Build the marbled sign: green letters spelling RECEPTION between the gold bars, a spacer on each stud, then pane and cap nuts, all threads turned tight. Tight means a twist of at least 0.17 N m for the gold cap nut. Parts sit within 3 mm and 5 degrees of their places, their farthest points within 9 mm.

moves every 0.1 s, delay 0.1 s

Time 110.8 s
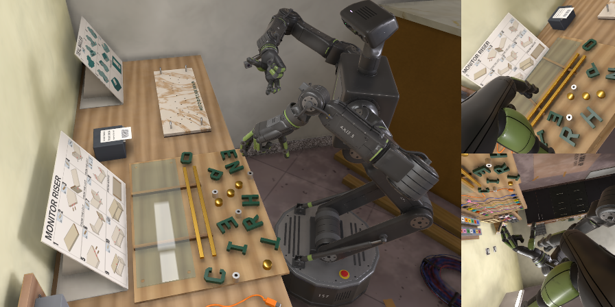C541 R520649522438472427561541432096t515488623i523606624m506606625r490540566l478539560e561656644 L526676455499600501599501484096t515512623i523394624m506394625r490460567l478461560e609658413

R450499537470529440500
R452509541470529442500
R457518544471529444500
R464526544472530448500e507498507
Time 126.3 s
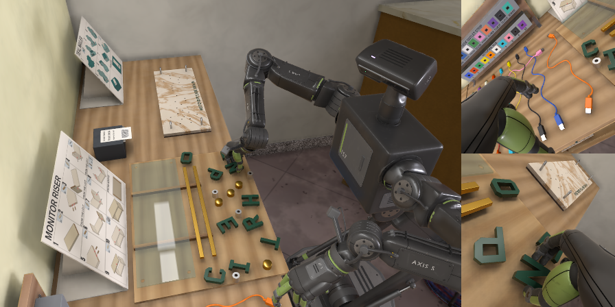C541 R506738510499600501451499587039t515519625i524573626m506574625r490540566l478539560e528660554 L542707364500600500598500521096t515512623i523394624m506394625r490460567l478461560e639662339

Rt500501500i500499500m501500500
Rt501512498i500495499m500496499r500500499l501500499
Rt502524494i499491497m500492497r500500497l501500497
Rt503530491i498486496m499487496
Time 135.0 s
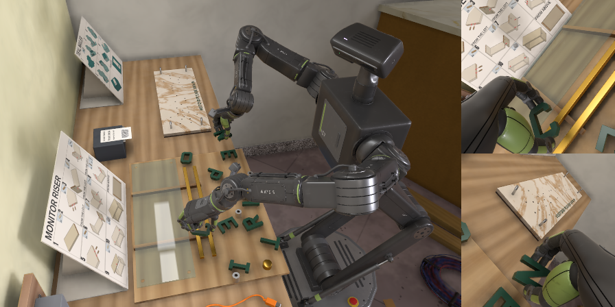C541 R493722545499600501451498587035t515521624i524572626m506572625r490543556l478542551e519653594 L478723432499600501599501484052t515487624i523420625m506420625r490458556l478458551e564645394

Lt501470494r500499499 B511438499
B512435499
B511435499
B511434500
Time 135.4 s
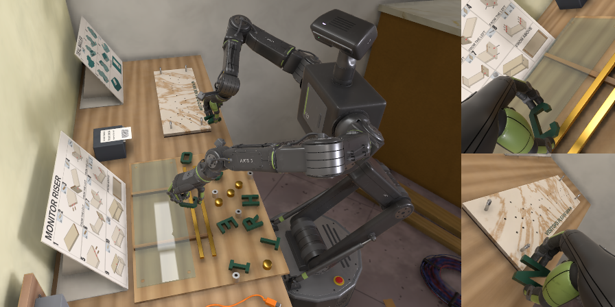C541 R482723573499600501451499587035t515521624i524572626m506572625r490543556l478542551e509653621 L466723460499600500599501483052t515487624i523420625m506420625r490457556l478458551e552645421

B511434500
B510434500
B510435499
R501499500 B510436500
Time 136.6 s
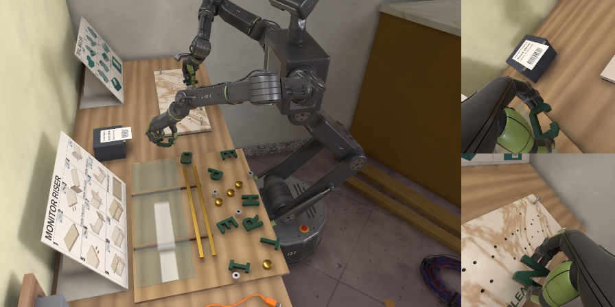C541 R455723643499600501451499587035t515521624i524572626m506572625r490543556l478542551e482653691 L439723530499600500599501483052t515487624i523420625m506420625r490457556l478458551e526645490

B503476500
B503482500
B502488500
hold
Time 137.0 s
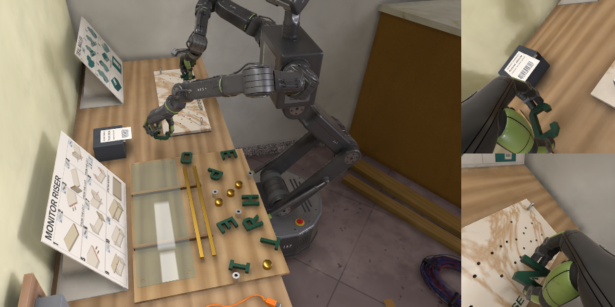C541 R452723651499600501451499587035t515521624i524572626m506572625r490543556l478542551e479653699 L437723538499600500599501483052t515487624i523420625m506420625r490457556l478458551e523645499

hold
hold
hold
hold
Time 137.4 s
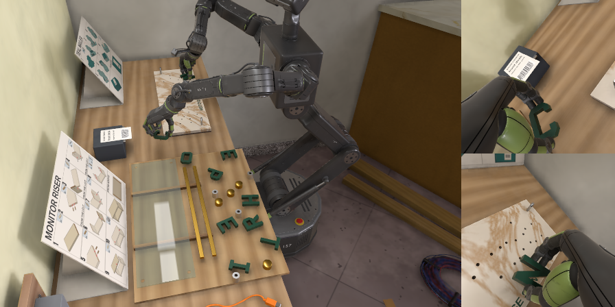C541 R453723650499600501451499587035t515521624i524572626m506572625r490543556l478542551e479653699 L437723537499600500599501483052t515487624i523420625m506420625r490457556l478458551e523645499

hold
R497499506500502500500
R492500513500504500500
R485501524500507500500
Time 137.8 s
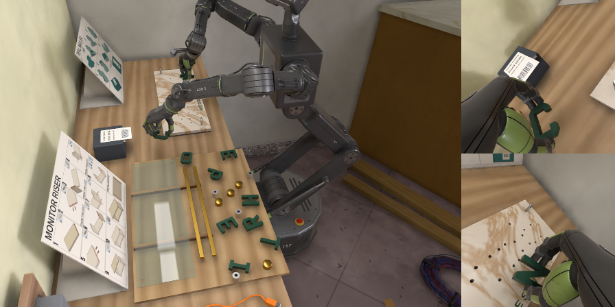C541 R451723653499600501454499589035t515521624i524572626m506572625r490543556l478542551e480654701 L436723538499600500599501483052t515487624i523420625m506420625r490457556l478458551e522645499

R478501533500510500500
R474501540500513500500
R473502542500513500500e509507516
R476505536500511501500e506505510
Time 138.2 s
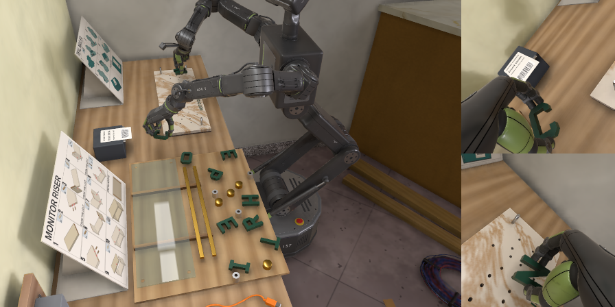C541 R440724670500600501470500595035t515521624i524572626m506572625r490543556l478542551e484657709 L436723538499600500599501483052t515487624i523420625m506420625r490457556l478458551e522645499

R481509528500509501500e502506505
R490514516501506501500
R497516507
R500514501
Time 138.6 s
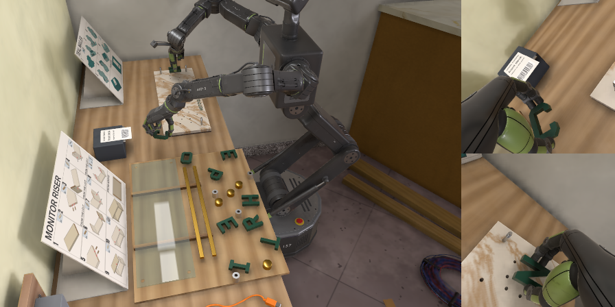C541 R434730678500600501479499598035t515521624i524572626m506572625r490543556l478542551e484660711 L436723538499600500599501483052t515487624i523420625m506420625r490457556l478458551e522645499

R501509500
R501503499500500500500
R501500499
hold
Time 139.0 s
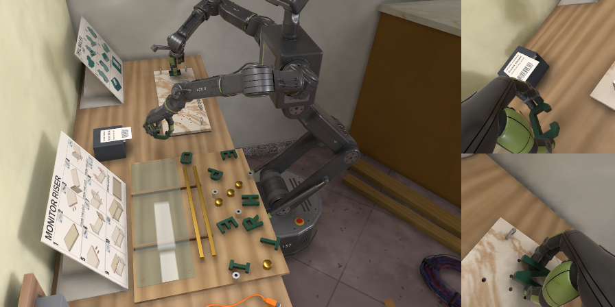C541 R434733678500600501479499598035t515521624i524572626m506572625r490543556l478542551e484662710 L436723538499600500599501483052t515487624i523420625m506420625r490457556l478458551e522645499

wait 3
R501497500
hold
hold
R502498500
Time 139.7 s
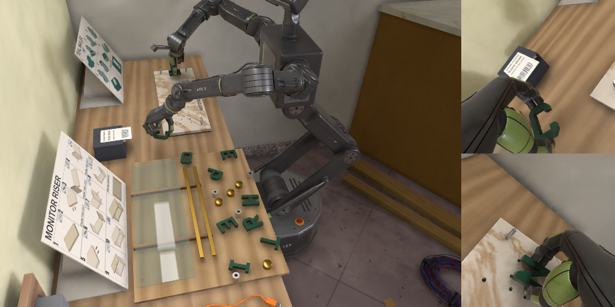C541 R434733678500600501479499598035t515521624i524572626m506572625r490543556l478542551e484662710 L436723538499600500599501483052t515487624i523420625m506420625r490457556l478458551e522645499

Ri498484495m501486495
hold
R500499500
R500500501
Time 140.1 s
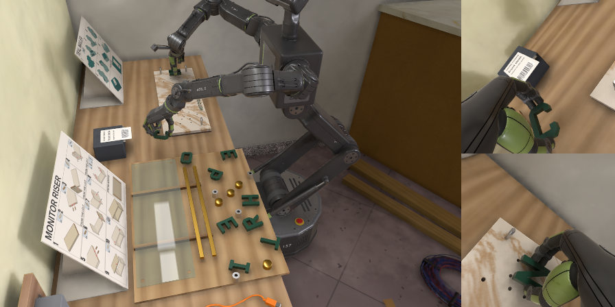C541 R434732678500600501479499598035t515521624i524571625m507572625r490543556l478542551e484662711 L436723538499600500599501483052t515487624i523420625m506420625r490457556l478458551e522645499

R500501501
R499502502499500501500
R499502502
R500502501t504529491i498485496m499487495
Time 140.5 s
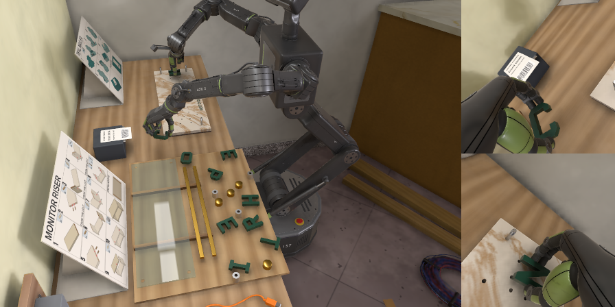C541 R433733679499600500479499598035t515521624i524571625m507572625r490543556l478542551e484662711 L436723538499600500599501483052t515487624i523420625m506420625r490457556l478458551e522645499

hold
hold
hold
R501499500500501500500
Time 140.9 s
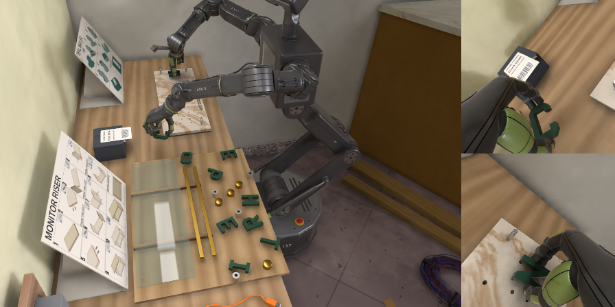C541 R433734679499600500479500598035t516521625i523571625m507571624r490543556l478542551e484662711 L436723538499600500599501483052t515487624i523420625m506420625r490457556l478458551e522645499

R501500501
R501501501
R501502500
R501503500
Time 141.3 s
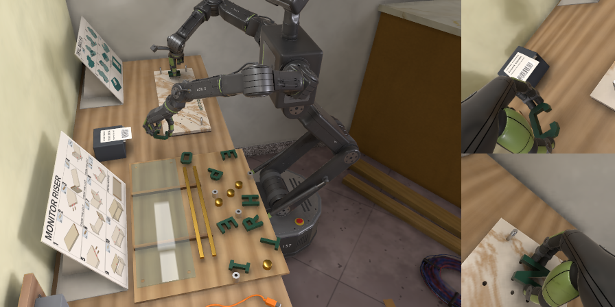C541 R433735679499600500480500598035t516521624i523571625m507571624r490543556l478542551e484663711 L436723538499600500599501483052t515487624i523420625m506420625r490457556l478458551e522645499

R501504500
R501504500
R501505500
R501506500
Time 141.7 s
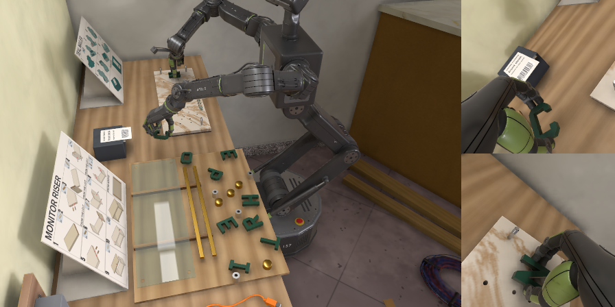C541 R433737679499600500480500598035t516521624i523571625m507571624r490543556l478542551e483664711 L437723538499600500599501483052t515487624i523420625m506420625r490457556l478458551e522645499

R501507500
R501506500
R501507500
hold
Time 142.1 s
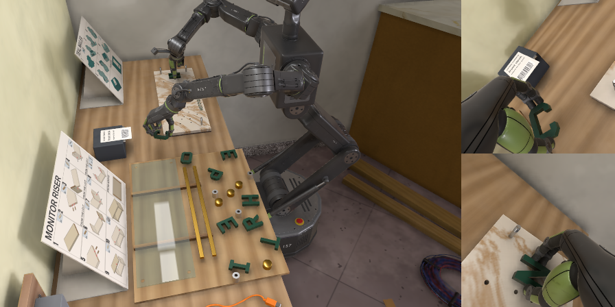C541 R433738679498600500480499598035t516521624i523571625m507571624r490543556l478542551e483664711 L437723538499600500599501483052t515487624i523420625m506420625r490457556l478458551e522645499

hold
R501503500t501515497i499492499m499494499
R501500500t501500500i500500501m500499500
R501500500t500498500i500502500m500502500
Rt500496500i500504500m501504500
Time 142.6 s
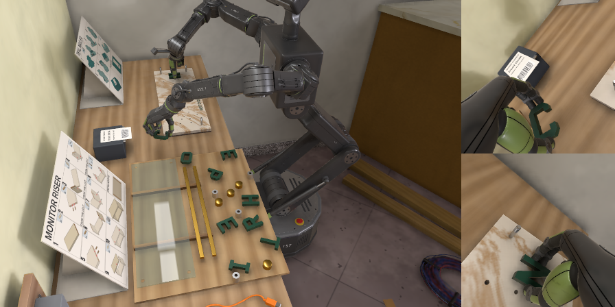C541 R433738679499600500480499598038t516519624i523572626m507572625r490543556l478542551e483664711 L436723538499600500599501483052t515487624i523420625m506420625r490457556l478458551e522645499

Rt500494500i500507499m500507500r500499502l500499501
Ri500507500r500498504l500500503
R502497500t500497500i501507500m499502501r500499503l500499503
R501494500i501501500r500499506l501498506e500494498
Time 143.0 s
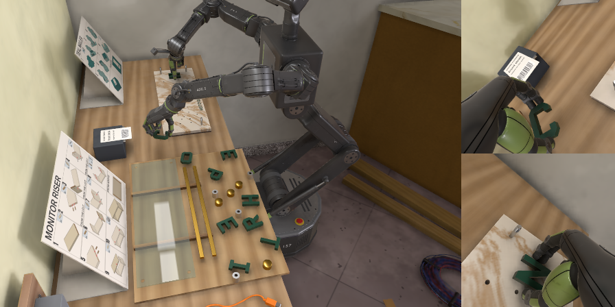C541 R433738679499600500480500598050t515514624i523580625m507579625r490541559l478541553e483664711 L436723538499600500599501483052t515487624i523420625m506420625r490457556l478458551e522645499

R501488500
R501483500t500501500i500498500r500499505l500500503
R501484500m500501500r500500502l500500502
R501487500r500500502
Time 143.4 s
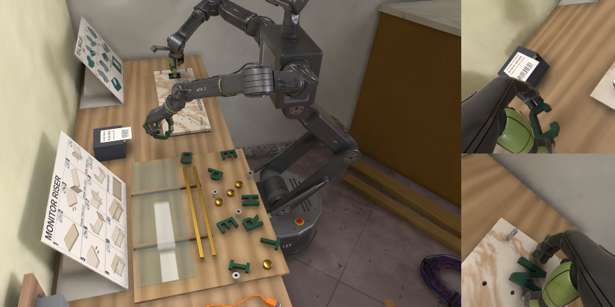C541 R433733679499600500480500598050t515514624i524580625m506578625r490540565l478540558e484661711 L436723538499600500599501483052t515487624i523420625m506420625r490457556l478458551e522645499

R501492500
hold
hold
hold
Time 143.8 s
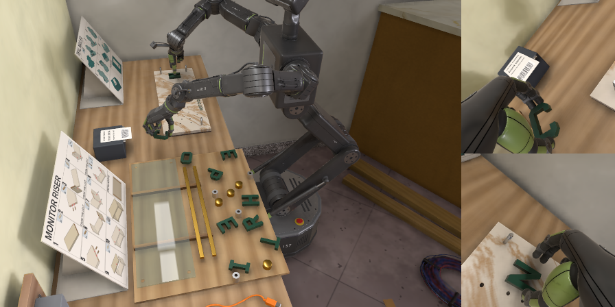C541 R433730679499600500480500598050t515514624i524579625m506579625r490540566l478539559e485661711 L436723538499600500599501483052t515487624i523420625m506420625r490457556l478458551e522645499

L501493500
L501486500
L501476500
L502469500
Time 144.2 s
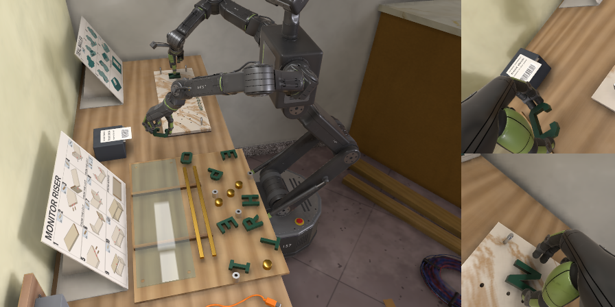C541 R433731679499600500480500598050t515514624i524579625m506579625r490540566l478539559e485661711 L436717538499600500599501483052t515487624i523420625m506420625r490457556l478458551e524643499

L502472500
L501482500
L501491500
L501497500
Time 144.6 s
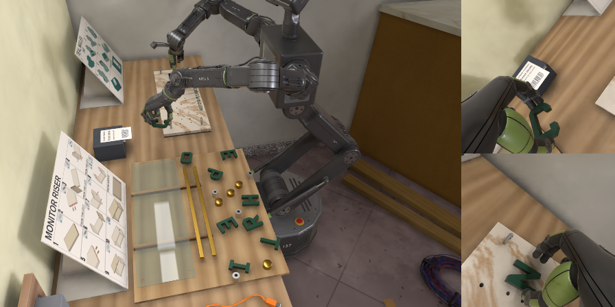C541 R433730679499600500480500598050t515514624i524579625m506579625r490540566l478539559e485661711 L437709538499600500599501483052t515487624i523420625m506420625r490457556l478458551e526640499

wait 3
L501499500
L501498500
Lt503470494i500515498m499515497
hold
L501499500
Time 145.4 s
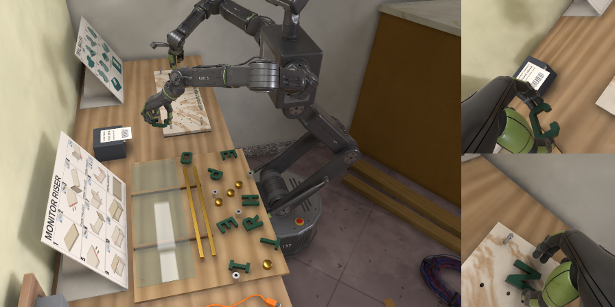C541 R433731679499600500480500598050t515514624i524579625m506579625r490540566l478539559e485661711 L437709538499600500599501483052t515487624i524420625m505420625r490457556l478458551e526640499

hold
hold
L502498499
L502496495500499500500
L503493489500498500500
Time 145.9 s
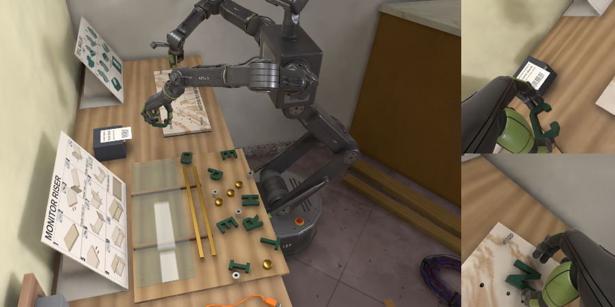C541 R433731679499600500480500598050t515514624i524579625m506579625r490540566l478539559e485661711 L437708537499600500599501484052t515487624i524420625m505420626r490457556l478458551e527640498

L505491483500497500500
R501499499 L507488478500496500500e513496494
L509486475500495500500e516493495
L510483472500494500500e518494494
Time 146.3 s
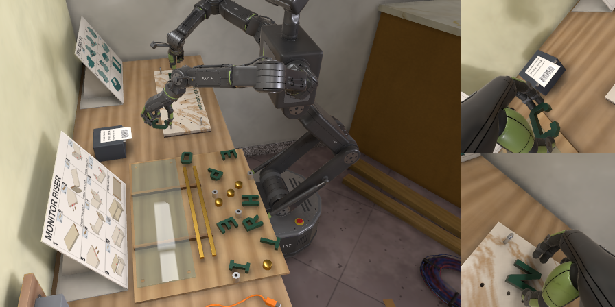C541 R433731679499600500480500598050t515514624i524579625m506579625r490540566l478539559e485661711 L439704528499600500599501490052t515487624i524420625m505420626r490457556l478458551e533638496

L512482469500494500500e520495493
L515481466500493500500e523494493
L518481465499492500500e524495493
L520481464499492500500e526495494
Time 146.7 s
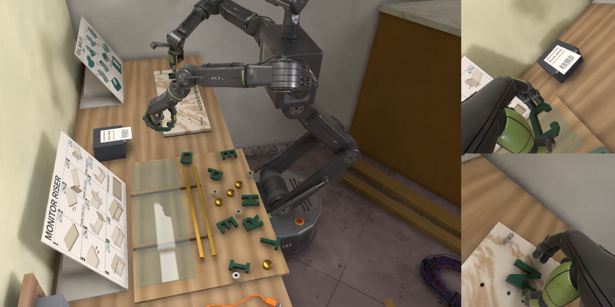C541 R433731679499600500480500598050t515514624i524579625m506579625r490540566l478539559e485661711 L445696513499600500600501500052t515487624i524420625m505420626r490457556l478458551e543636492

L522481464500492500500e527495495
L524481464500491500500e528496495
L527483465500490500500e528497495
L529485465500490500500e529498496
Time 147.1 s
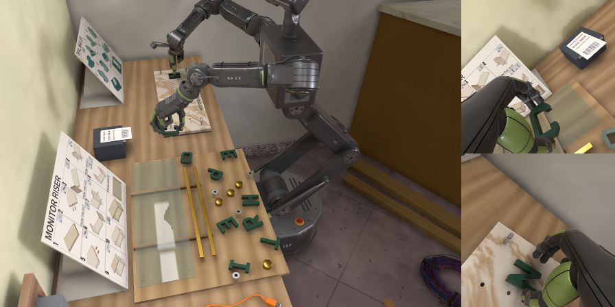C541 R433730679499600500480500598050t515514624i524579625m506579625r490540566l478539559e485661711 L455688497499600500599501514052t515487624i524420625m505420626r490457556l478458551e556635489

L530487467499491500500e530500497
L532490469499491499500e530502497
L534494472500490499500e530505497
L534500474500489500500e530509496
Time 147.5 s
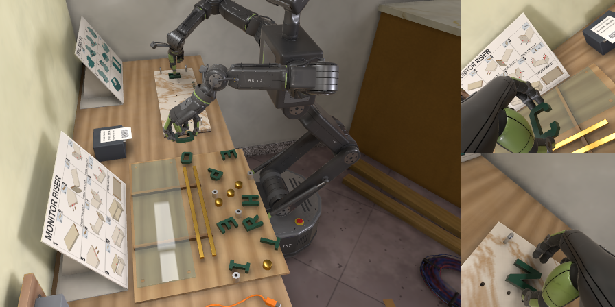C541 R433731679499600500480500598050t515514624i524579625m506579625r490540566l478539559e485661711 L469684483499600500596501528052t515487624i524420625m505420626r490457556l478458551e570636487

L534507476499489500500
L532514480499489499500t501470494m500514497e527521492
L529522487500490499500e524531489
L523526495500492499500e518542486
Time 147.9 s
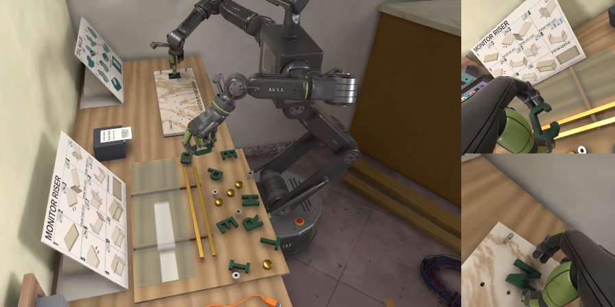C541 R433730679499600500480500598050t515514624i524579625m506579625r490540566l478539559e484661711 L483691474499600500590501544052t515487624i524420625m505420626r490457556l478458551e582646484

L515525503500494499500e509550485
L508520507499497500500e500551487
L503515509499499500500e496545490
L501511510e494530494
